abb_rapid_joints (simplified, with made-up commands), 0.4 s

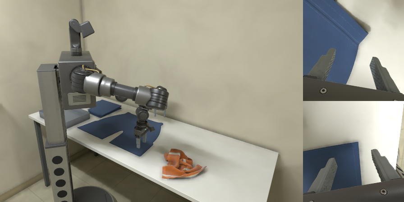R joints 81 30 -115 118 -67 -20 41, 395 -209 96, 0 0 -100, -72 -70 1, 64. L joints 45 -8 -14 53 27 -100 54, 654 148 103, 0 0 -100, 91 -42 0, 64. Torso joints 854. Base. Camera 49 -1354 850, 31 88 -36, 95 -32 4
T_ROB_R: MoveAbsJ [81.2,29.8,-115.0,117.5,-67.0,-19.8,41.3], v10, fine, tool0;
T_ROB_R: g_MoveTo 64.0;
T_ROB_L: MoveAbsJ [44.8,-8.3,-14.0,53.2,26.7,-99.5,54.3], v10, fine, tool0;
T_ROB_L: g_MoveTo 64.0;
Set_torso [854.0];
Set_base [0.0,0.0,0.0];

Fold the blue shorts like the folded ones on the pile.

T_ROB_R: MoveAbsJ [80.2,26.9,-117.5,114.8,-64.1,-20.6,25.4], v60, fine, tool0;
T_ROB_R: g_MoveTo 60.0;
T_ROB_L: MoveAbsJ [44.9,-8.6,-12.4,49.0,28.7,-95.2,58.0], v60, fine, tool0;
T_ROB_L: g_MoveTo 60.0;
